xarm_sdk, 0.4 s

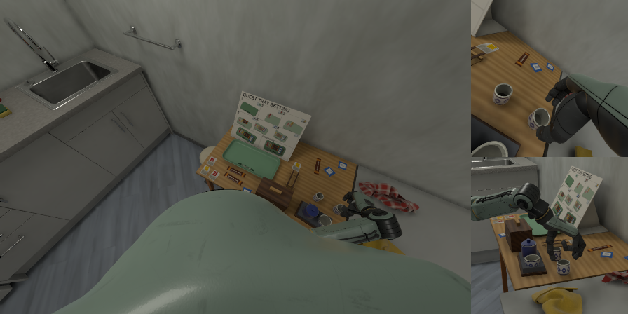R 189 -579 75, 0 0 -100, 71 -70 0, 62, tips 20 15 149, 31 97 150, 8 96 150, -13 48 80. Base. Camera 97 -13 859, 51 -10 -85, -18 -98 0
arm.set_servo_cartesian([188.6, -579.4, 74.8, 179.9, -0.1, 45.3])
arm.set_gripper_position(457)
arm.move_thumb(19.6, 15.4, 148.8)
arm.move_index(30.7, 96.8, 150.3)
arm.move_middle(8.3, 96.1, 149.8)
arm.move_ring(-13.3, 48.4, 79.5)
base.move(0.0, 0.0, 0.0)

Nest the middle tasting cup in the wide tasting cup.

arm.set_servo_cartesian([188.2, -576.4, 54.6, 180.0, -0.1, 45.3])
arm.set_gripper_position(341)
arm.move_thumb(19.7, 23.0, 148.9)
arm.move_index(30.7, 86.9, 150.3)
arm.move_middle(8.3, 87.3, 149.8)
arm.move_ring(-13.3, 48.7, 79.7)
base.move(0.1, 0.0, 0.0)
